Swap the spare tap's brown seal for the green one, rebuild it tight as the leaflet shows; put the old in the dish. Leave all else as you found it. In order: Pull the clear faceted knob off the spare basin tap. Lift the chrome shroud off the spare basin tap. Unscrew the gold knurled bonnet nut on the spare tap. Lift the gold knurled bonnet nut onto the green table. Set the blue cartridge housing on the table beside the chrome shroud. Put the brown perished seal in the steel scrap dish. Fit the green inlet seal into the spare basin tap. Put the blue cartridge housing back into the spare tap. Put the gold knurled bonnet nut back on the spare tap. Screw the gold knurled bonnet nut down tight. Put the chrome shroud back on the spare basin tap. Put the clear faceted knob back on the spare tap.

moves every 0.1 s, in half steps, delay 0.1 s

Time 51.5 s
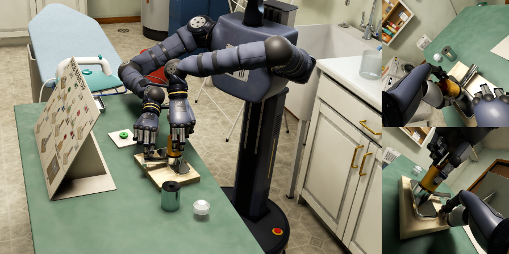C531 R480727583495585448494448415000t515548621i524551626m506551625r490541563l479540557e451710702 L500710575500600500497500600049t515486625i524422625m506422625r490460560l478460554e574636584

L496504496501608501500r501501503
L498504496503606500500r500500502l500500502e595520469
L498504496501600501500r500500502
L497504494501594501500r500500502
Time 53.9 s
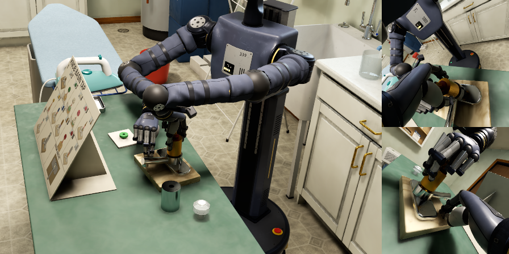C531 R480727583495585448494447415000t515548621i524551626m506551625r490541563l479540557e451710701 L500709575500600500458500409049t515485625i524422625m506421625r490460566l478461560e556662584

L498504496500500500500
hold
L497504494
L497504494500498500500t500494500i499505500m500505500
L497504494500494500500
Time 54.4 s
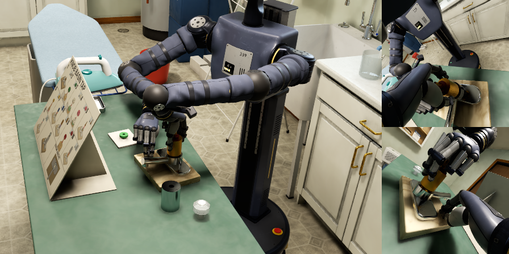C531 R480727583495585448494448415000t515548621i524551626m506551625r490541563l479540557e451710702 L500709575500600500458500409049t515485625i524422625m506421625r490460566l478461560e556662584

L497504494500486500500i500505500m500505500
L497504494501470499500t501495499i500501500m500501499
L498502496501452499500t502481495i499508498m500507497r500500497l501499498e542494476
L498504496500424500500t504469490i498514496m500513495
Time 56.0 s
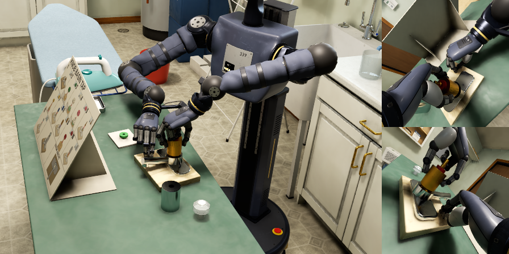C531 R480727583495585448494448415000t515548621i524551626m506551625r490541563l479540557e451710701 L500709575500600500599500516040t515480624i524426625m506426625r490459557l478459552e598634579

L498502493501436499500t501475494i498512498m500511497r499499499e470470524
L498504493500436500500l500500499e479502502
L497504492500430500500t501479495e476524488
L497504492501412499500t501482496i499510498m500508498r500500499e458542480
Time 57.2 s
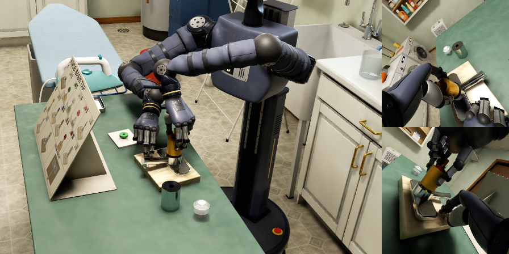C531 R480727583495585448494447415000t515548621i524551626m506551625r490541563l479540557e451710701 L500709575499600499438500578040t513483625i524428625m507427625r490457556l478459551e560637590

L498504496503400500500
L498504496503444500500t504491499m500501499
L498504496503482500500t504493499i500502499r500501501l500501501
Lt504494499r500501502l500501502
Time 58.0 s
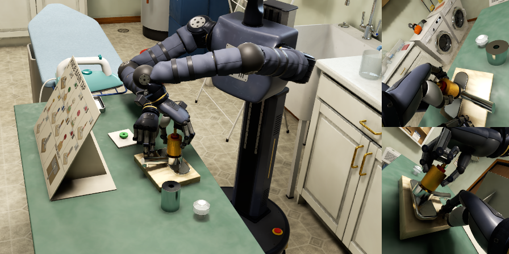C531 R480727583495585448494448415000t516548621i524551626m506551625r490541563l479540557e451710701 L500709575500600499403500524040t514482625i524427625m506427625r490458559l478460554e551645594

L497504494503546500500t500502500i500497500m500497500
L497504497503568500500t500503500i500495500m500495500
L498504496503590500500t500503500i500495500
L498504496503604500500t499503500i500497500
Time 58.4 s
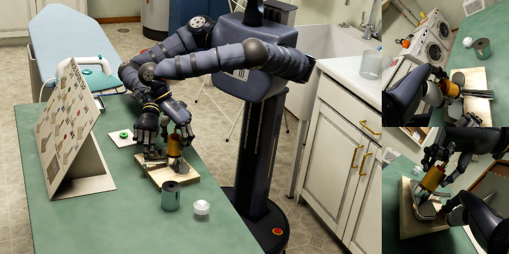C531 R480727583495585448494448415000t515548621i524551626m506551625r490541563l479540557e451710701 L500709575500600500415500553046t514485625i524425625m507424625r490458558l478460553e554640593

L498504496501608501500t500501500m500499500r500500502l501500502e575482464
L496504496500608500500t501499500l501502503
L496504496500608500500l501502503
L497504497501608501500r500500502l501502503e594502464
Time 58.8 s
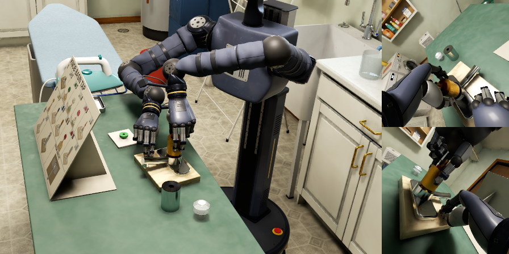C531 R480727583495585448494448415000t515548621i524551626m506551625r490541563l479540557e451710702 L500709574500600500481500598050t514487625i524422625m507422625r490459560l478460555e570636585

L498502496503608500500l500500502
L498504496501604499500t500499500i500499500r500500502e591522470
L497506494500598500500r500500502l500500501
L497504494501592501500r500500502l501500502e569532479
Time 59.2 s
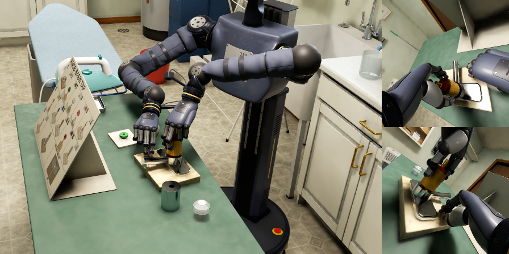C531 R480727583495585448494448415000t515548621i524551626m506551625r490541563l479540557e451710702 L500709575501600500566500575049t515486625i524422625m507422625r490459562l478461557e594640576

L498504493503584500500r500500502
L496504493501576501500r500500502l500499501
L496506493501572501500l500499501
L497504494503574500500r500501501e511570480
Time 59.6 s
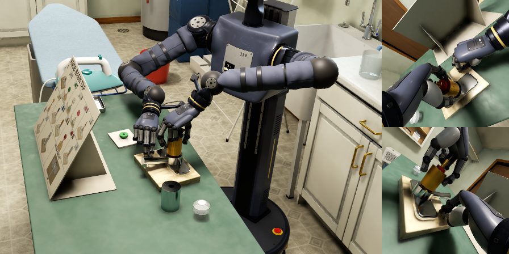C531 R480727583495585448494448415000t515548621i524551626m506551625r490541563l479540557e451710702 L500709575500600500598500522049t515485625i524421625m507422625r490459565l479461559e602648573

L497504494501576499500r500501501
L500506494500578500500
L498504496500586500500
L497506497500594500500
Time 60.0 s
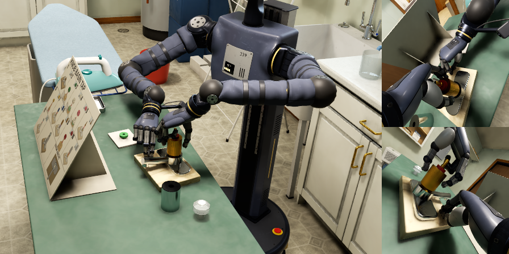C531 R480727583495585448494448415000t515548621i524551626m506551625r490541563l479540557e451710702 L500709575500600500593500464049t515485625i524421625m507422625r490460566l479461560e598662570

L496506496500600500500
L496504496500604500500e404516515
L496504496500608500500
L498502496500610500500
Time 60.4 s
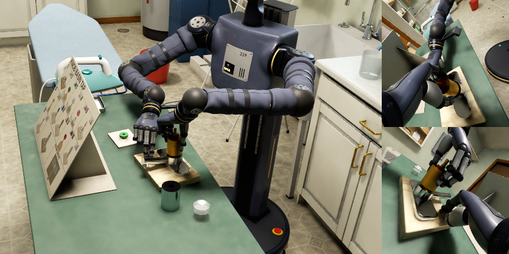C531 R480727583495585448494448415000t515548621i524551626m506551625r490541563l479540557e451710702 L500709575500600500551500414049t515485625i524421625m507422625r490460566l479461560e584666571

L498504496501592499500e402492540
L497504494499566499500
L497502494497552497500
L498504496499548499500e453488527
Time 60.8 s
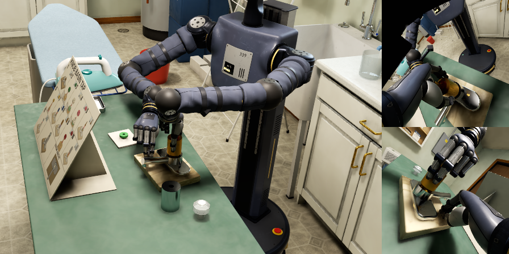C531 R480727583495585448494448415000t516548621i524551626m506551625r490541563l479540557e451710701 L500709575499600501486501401049t515485625i524421625m507422625r490460566l479461560e564666579

L497504494499542499500e463470528
L497502494499524499500
hold
hold
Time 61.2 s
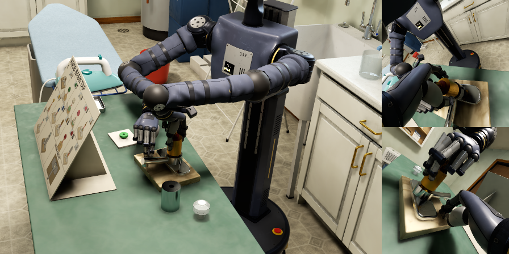C531 R480727583495585448494448415000t516548621i524551626m506551625r490541563l479540557e451710701 L500709575500600500458500409049t515485625i524421625m507422625r490460566l479461560e556662584

L498504493500494500500t500495499i500505500m500505500
L497504494500486500500
L498504496500472500500t500495500i500505500m500505500
L498504496500456500500t500497500i500501500m500501500e542494476
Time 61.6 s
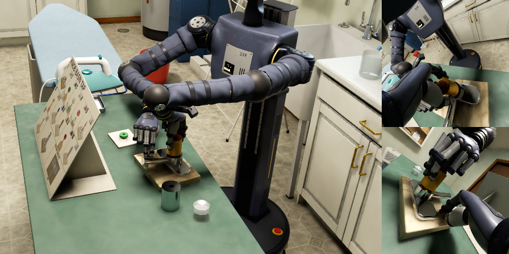C531 R480727583495585448494448415000t516548621i524551626m506551625r490541563l479540557e451710701 L500709575500600500465500406042t515482624i524425625m507425625r490460566l479461560e559662582

L497504494500428500500t502482497i499507499m499508498r500500498l500500498
L497504494500400500500t504467490i498515497m499515495r500500497e602486456
L498502493501390501500t505462486i498519495m499518493l501500497
L498502496501388501500t504467489i498517496m500516494r500500497e621478470
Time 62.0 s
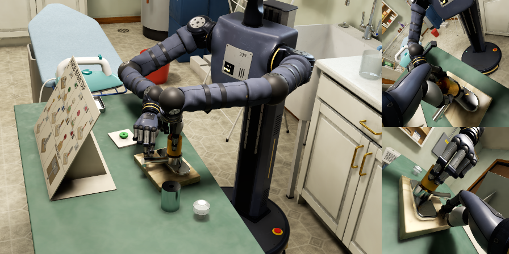C531 R480727583495585448494448415000t516548621i524551626m506551625r490541563l479540557e451710702 L500709575501600499525499403038t514478624i524426625m506426625r490460564l479461558e578660574

L497502494501386501500t504470491i498518496m500517495r500500497l501499497
L497502494501388501500t503475493i498514497m500514496e595458495
L497502494500402503500t502482496i499510499m500510498r500500497l500500498
L497502494499414501500t501487497i499508499m500508498l500500498
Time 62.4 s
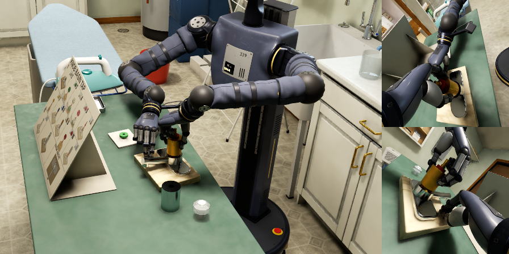C531 R480727583495585448494448415000t516548621i524551626m506551625r490541563l479540557e451710702 L500709575501600500584499445037t515478624i524426625m506427625r490460561l479460555e595654572

L497502494500420500500t501492499i499506499m500505499r500499497l500500498e518426525
L496502493501428501500t500494499i499504499m500504499l500499498
L496502493500434500500t500495499e477410545
L497504494501436499500t500493499i499504499r499498499e458404557
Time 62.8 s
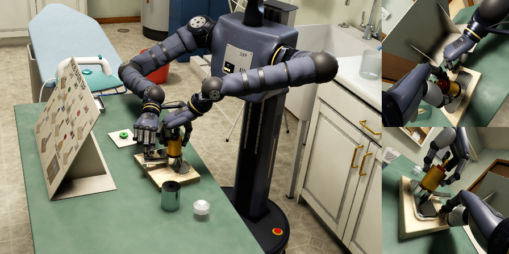C531 R480727583495585448494448415000t516548621i524551626m506551625r490541563l479540557e451710702 L500709575500600500600500509039t515480624i524426625m506426625r490459558l479460553e598634579

L497504494501434499500t501489498i499506499m500506498e451416558
L498502493500434500500t501483497i499509499m500508498e462452538
L498502493500436500500t502478495i498511498m500510497l500499499e475490512
L498504493500430500500t502479495r500500499e476518491
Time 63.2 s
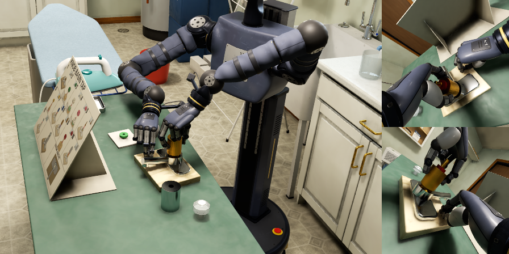C531 R480727583495585448494447415000t516548621i524551626m506551625r490541563l479540557e451710701 L500709575500600500587500549039t515480624i524426625m507427625r490457557l479459552e591622587

L497504494500410500500t501481496i498510498m499509498e462540479
L496504493500394500500t501484497i499509498m499507498e443554476
L497502492500388500500t501485497i499508498m500506498r500499499e422538498
L498504493501386499500t501486498i499506499m500505499e410516523
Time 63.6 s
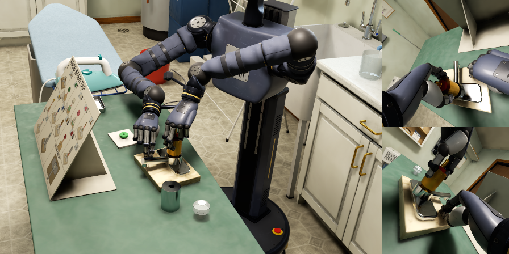C531 R480727583495585448494448415000t516548621i524551626m506551625r490541563l479540557e451710701 L500709575500600500529500596038t515481624i524427625m506428625r490457556l478458551e578631584

L498504493501386499500t501487498i499504499m500503499
L498502493500388500500e417534521
L498502493500388500500t502487498
L500504494501386499500
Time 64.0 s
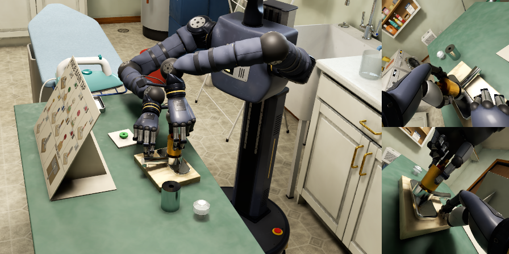C531 R480727583495585448494447415000t516548621i524551626m506551625r490541563l479540557e451710701 L500709575499600500447500585039t513482624i523428625m506428625r490457556l478458551e561638590

L500504494501386499500t503486498m500504499e437542523
L498504493501402499500t503485498
L498504493503444500500i500505500
Lt504485498
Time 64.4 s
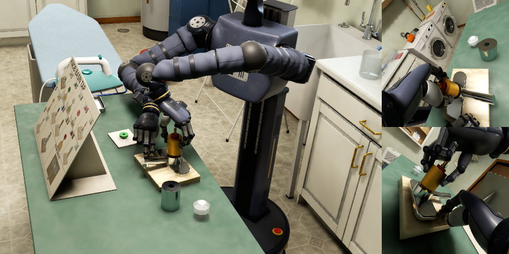C531 R480727583495585448494447415000t516548621i524551626m506551625r490541563l479540557e451710701 L500709575500600499403500525039t513481624i523428625m506428625r490457556l478458551e551646593

Lt504486498
Lt505488498i499503499m500504499
L498504493500502500500t503493499i499502499m500502499
L498504493500508500500t500498500i500501500m500501500
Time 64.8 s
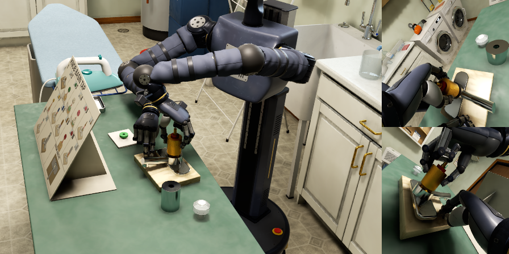C531 R480727583495585448494447415000t516548621i524551626m506551625r490541563l479540557e451710701 L500709575500600500403500522039t513482625i524428626m506428625r490457556l478458551e551646593

L498504493503522500500t499501500i500499500m500499500
L498504493503546500500t499502500i501498500m500497500e518474498
L497504494501570501500t499503500i500496500m500496500
L498504496501590501500t500504500i500494500m500495500r500501501l500500501
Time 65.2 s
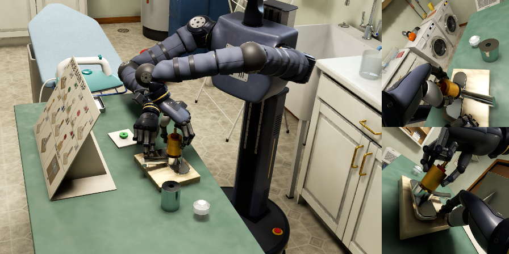C531 R480727583495585448494448415000t516548621i524551626m506551625r490541563l479540557e451710702 L500709575500600500408500540043t513484625i524427625m506426625r490457556l478458551e553643593

L498504496503604500500t501502500m500496500r500502503l501502503e560460480
L497502494501608499500t502500500r500503505l500501503
L497502494500608500500r500502506l501502505
L497504497501608501500r500501504e587486469
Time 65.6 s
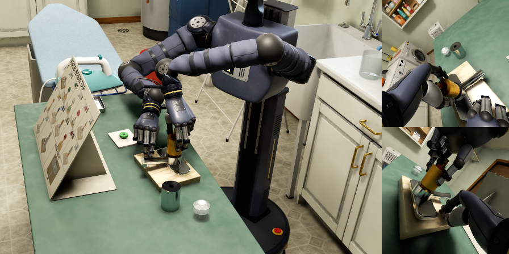C531 R480727583495585448494448415000t516548621i524551626m506551625r490541563l479540557e451710701 L500709574500600500461500592051t514487625i524421625m506421625r490459559l478460554e565635588

L497504497501608501500t500499500l500500503
L498504496500608500500t500499500r500500502l500500502e595512466
L497504494500606500500r500500502
L497504494503598500500r500500502
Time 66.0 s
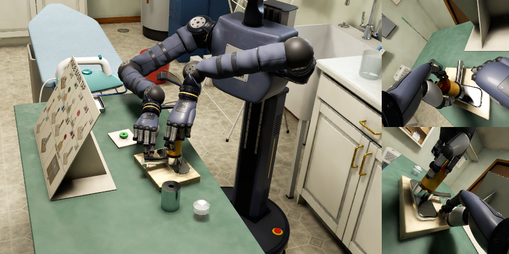C531 R480727583495585448494448415000t516548621i524551626m506551625r490541563l479540557e451710702 L500709575500600500551500586050t515486625i524421625m506421625r490460564l478460558e590636579

L497506494503590500500r500500502l501500501e564534478
L497504494501584501500
L497504494501576501500
L496504493501572501500e523562478
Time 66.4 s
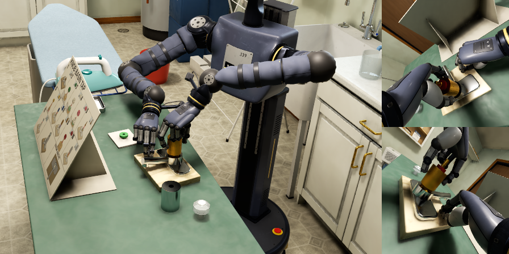C531 R480727583495585448494448415000t516548621i524551626m506551625r490541563l479540557e451710702 L500709575500600500591500541050t515485625i524421625m506421625r490460566l479461559e600642575

L496504493501574499500e511574477
L498506493501576499500
L498506496500578500500
L498504496500586500500
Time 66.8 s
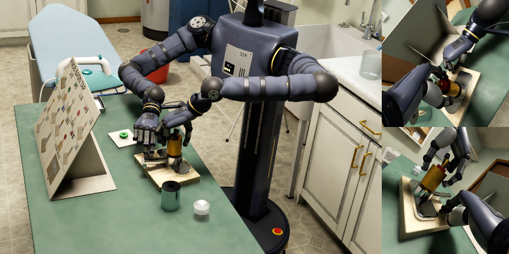C531 R480727583495585448494448415000t516548621i524551626m506551625r490541563l479540557e451710702 L500709575500600500598500479050t515485625i524421625m506421625r490460566l479461559e601658570

L497504494500592500500
L496506496500600500500e424526505
L497506497500606500500
L497504497500608500500
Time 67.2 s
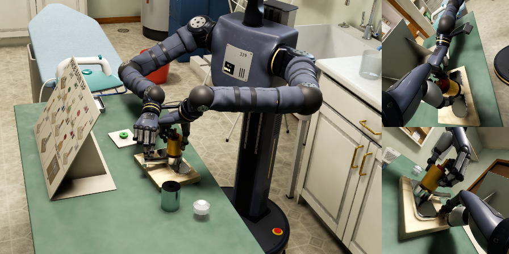C531 R480727583495585448494448415000t516548621i524551626m506551625r490541563l479540557e451710702 L500709575500600500567500426050t515485625i524421625m506421625r490460566l479461559e590664571

L496504496501608499500e382504538
L496502496500592497500
L497502494499568499500
L500502494499554499500
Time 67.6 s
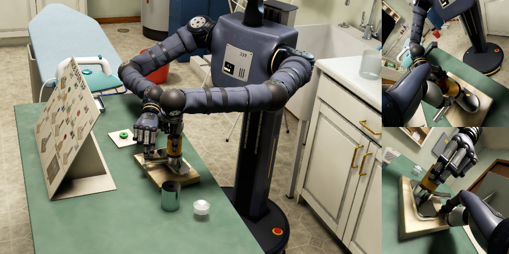C531 R480727583495585448494448415000t516548621i524551626m506551625r490541563l479540557e451710701 L500709575499600501491501400050t515485625i524421625m506421625r490460566l479461559e564666579

L500504494499550499500e453478530
L497504494499540499500e463466528
L497502494499522499500
hold
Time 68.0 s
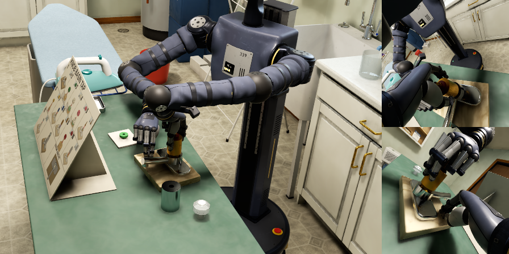C531 R480727583495585448494448415000t516548621i524551626m506551625r490541563l479540557e451710701 L500709575500600501459501409050t515485625i524421625m506421625r490460566l479461559e556662584

hold
hold
L496504496500494500500t500495500i500505500m500505500
L496504496500486500500
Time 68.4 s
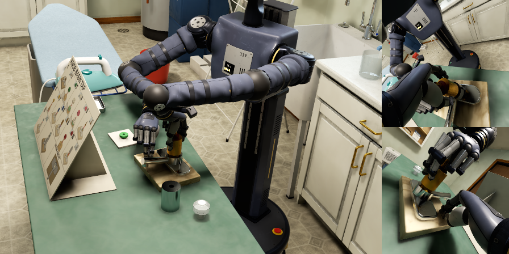C531 R480727583495585448494448415000t516548621i524551626m506551625r490541563l479540557e451710702 L500709575500600500458500409050t515485625i524421625m506421625r490460566l479461559e556662584

L497504494500472500500t500495500i500505500m500505500
L498502496500456500500t500496499i500502500m500502499
L498504496500426500500t502481495i499508498m500509497r500500498l500500499e574490462
L497504494500400500500t504466489i498516496m500516494r500500497l500500497
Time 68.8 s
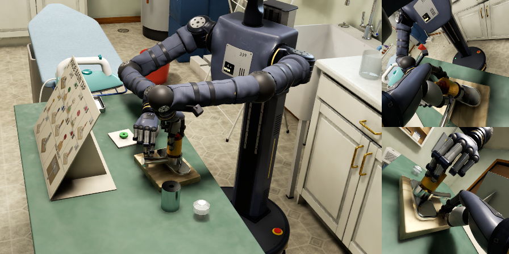C531 R480727583495585448494448415000t516548621i524551626m506551625r490541563l479540557e451710701 L500709575500600500478500403041t514482625i524425625m506425626r490460566l479461559e561662581

L498502496501390501500t505463487i498518495m499518494e616486458
L498502496501388501500t505466489i498518496r500500497
L498502496501388501500t505469490i498516496m499516495r500500497l501499498e608466484
L497502494500390500500t504473492i499513497m500513496l501499498
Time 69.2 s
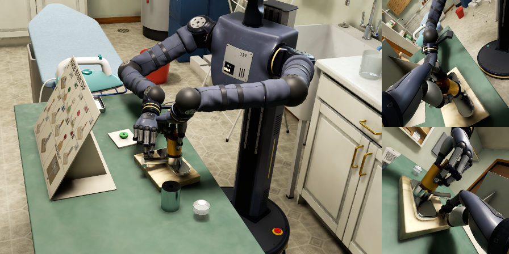C531 R480727583495585448494448415000t516548621i524551626m506551625r490541563l479540557e451710702 L500709575501600499554499416037t514479624i523426625m506427625r490460563l479460556e584659572

L497502494499400501500t503480495i499510498m500510497r500500497l501499498
L497502494500412503500t502486497i500507499m500507498l500500498e544436517
L497502494501422501500t502491498i499505499m500505499r500499497l500500498
L496502496500428500500t501493499i499504500m500504500l500500498
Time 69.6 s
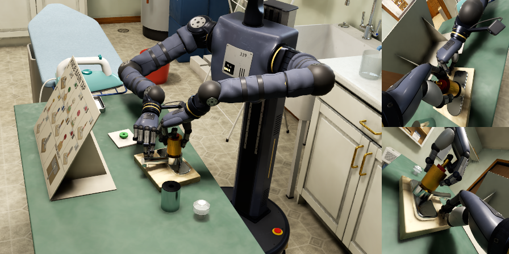C531 R480727583495585448494448415000t516548621i524551626m506551625r490541563l479540557e451710702 L500709575500600500597500476038t515479624i524426625m506427625r490460559l479459554e600647573

L496502496500432500500t501493499l500499498e479410543
L496502496501436501500t501489498i499505499m500505499r499499499e461404556
L497502494503436500500t501485498i500507499m500506498e452416560
L497502494501434499500r500499499e460452540
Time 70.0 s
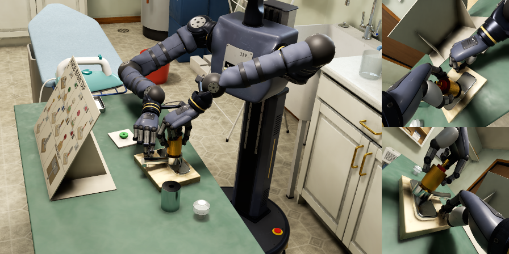C531 R480727583495585448494448415000t516548621i524551626m506551625r490541563l479540557e451710702 L500709575500600500596500527039t515481624i523426625m506427625r490459557l478459552e596628583

L497502494500434500500t501485497m500507498r500499499e473490511
L497504494500430500500i499507499e476516491
L496504493500412500500t501488498i499506499m500505499r500499499e462540479
L496502493500394500500e443556476
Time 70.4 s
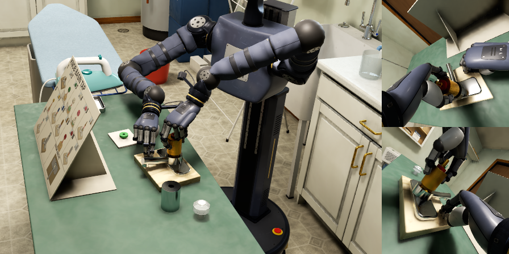C531 R480727583495585448494448415000t516548621i524552626m506551625r490541563l479540557e451710701 L500709575500600500565500576039t515480624i524427625m506427625r490458556l478459551e586626585

L497502492500388500500t502487498e422538498
L497504492500386500500e409514524
L497504494500386500500i499504499
L497502494501388499500t502487498i499503499m500503499e419538520
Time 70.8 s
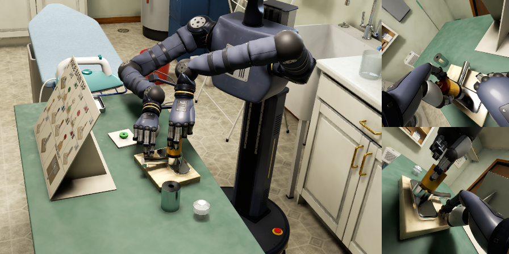C531 R480727583495585448494447415000t516548621i524552626m506551625r490541563l479540557e451710701 L500709575499600499486501599039t514482625i524428625m506428625r490457556l478459551e568632588

L498504493503388500500t503488498
L498504493503386500500
L498504493501386499500t504486498e436540525
L498504493501402499500t504483497i500505499m500505498
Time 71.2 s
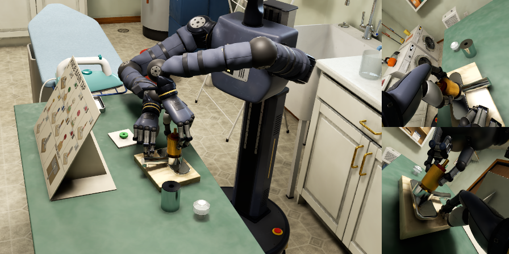C531 R480727583495585448494448415000t516548621i524552626m506551625r490541563l479540557e451710701 L500709575500600500416500555039t514482624i523427625m506428625r490457556l478459551e554642592

L498502493500444500500t504482496m500506498
Lt504483497i499506499
hold
Lt504484497
